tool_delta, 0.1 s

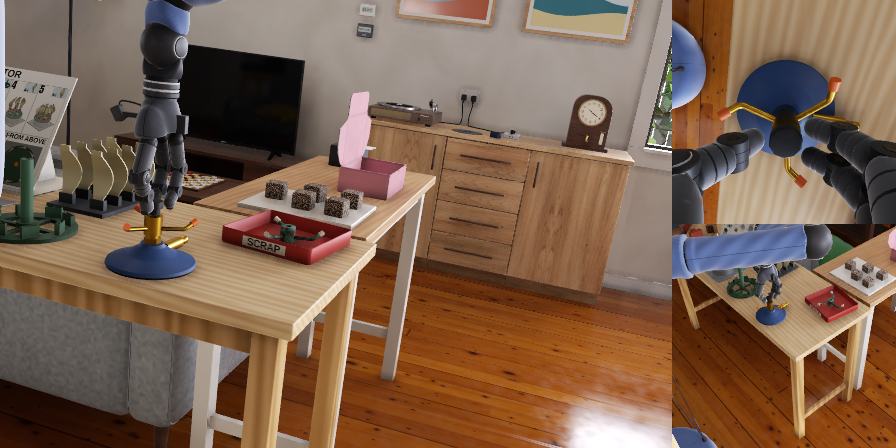R -281 308 1153, 0 100 -1, 20 1 98, 36, tips 0 -30 176, 15 28 178, -15 28 178. Base. Camera 431, 3 26 96, 99 -12 0

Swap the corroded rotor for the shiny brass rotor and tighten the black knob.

R500500501499500480501t500499500i500500500m500500500 B500500500
